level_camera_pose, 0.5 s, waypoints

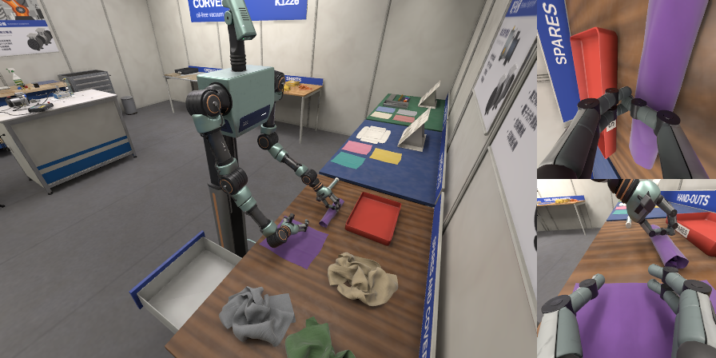R 145 866 929, 51 31 80, 84 0 -54, 60, tips 0 -39 146, 12 37 146, -12 37 146. L 368 874 1030, 65 64 -41, -54 77 35, 0, tips 0 2 143, 12 -1 147, -12 -2 146. Base. Camera 1716, -1 55 84, 100 2 0
R536716482551531580584500446060t500500500i500500500m500500500 L592718507565564459446577535000t500500500i500500500m500500500 B500500500

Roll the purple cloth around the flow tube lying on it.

Ri500501500 L596719505565564459446577535000t500491496i500510495m500508496
